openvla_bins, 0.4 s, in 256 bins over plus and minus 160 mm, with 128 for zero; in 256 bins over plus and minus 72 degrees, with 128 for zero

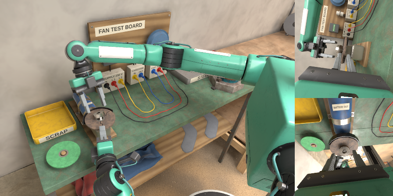R -194 31 773, 25 93 28, 75 -37 54, 56. L -162 122 742, -27 -60 75, -7 79 61, 17. Camera 656, 6 -79 -61

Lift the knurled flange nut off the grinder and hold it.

130 136 131 128 128 129 124 128 128 128 128 128 128 40
